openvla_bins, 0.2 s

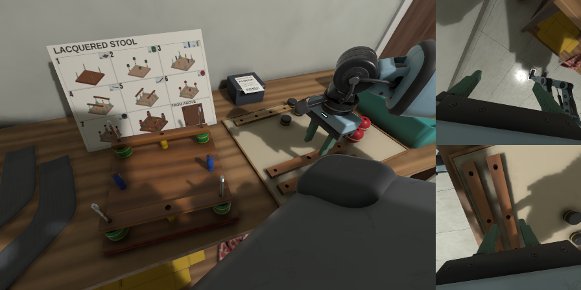R 264 -2 534, 0 68 73, -39 -67 63, 45. L -536 423 30, 0 68 73, 78 -46 43, 110. Base. Head -39 47. Camera 467, 0 -68 -73

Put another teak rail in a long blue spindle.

128 134 135 128 128 128 103 128 128 128 128 128 128 255 128 128 128 128 128
